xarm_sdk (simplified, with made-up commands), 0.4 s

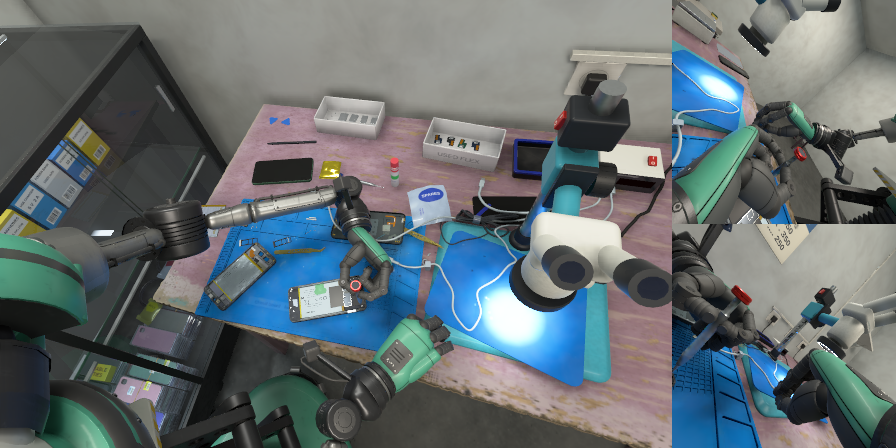R 495 46 49, 61 10 -79, 76 24 61, 0, tips 13 40 123, 21 48 125, 4 50 125, -12 51 122, -28 53 109. L 410 144 81, -80 -59 -15, -60 80 3, 0, tips 20 -38 106, 19 -54 107, 7 -45 63, -10 -43 56, -22 -41 51. Camera 362 -77 694, 13 52 -84, 88 -45 -15
right.set_servo_cartesian([494.5, 46.0, 49.5, 142.4, 4.0, 104.5])
right.set_gripper_position(0)
right.move_thumb(13.1, 39.7, 123.1)
right.move_index(21.1, 48.4, 124.9)
right.move_middle(4.2, 49.6, 125.0)
right.move_ring(-12.3, 51.0, 121.8)
right.move_little(-27.8, 52.8, 109.2)
left.set_servo_cartesian([410.0, 144.5, 80.9, 170.0, -81.1, -133.6])
left.set_gripper_position(0)
left.move_thumb(19.6, -37.7, 105.7)
left.move_index(18.9, -54.3, 107.1)
left.move_middle(6.8, -45.3, 62.8)
left.move_ring(-10.4, -43.0, 56.3)
left.move_little(-21.8, -41.3, 51.1)

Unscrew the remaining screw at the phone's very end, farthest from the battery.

right.set_servo_cartesian([494.6, 46.4, 49.5, 142.4, 4.0, 104.5])
right.set_gripper_position(2)
right.move_thumb(14.7, 42.4, 122.7)
right.move_index(22.0, 51.3, 124.9)
right.move_middle(4.3, 49.6, 124.6)
right.move_ring(-12.3, 50.9, 121.8)
right.move_little(-27.7, 53.4, 109.2)
left.set_servo_cartesian([411.3, 142.9, 78.5, 170.6, -81.5, -122.3])
left.move_thumb(21.5, -53.1, 97.5)
left.move_index(22.0, -39.5, 96.3)
left.move_middle(6.8, -44.9, 63.2)
left.move_ring(-10.6, -42.6, 56.3)
left.move_little(-21.2, -41.0, 51.7)
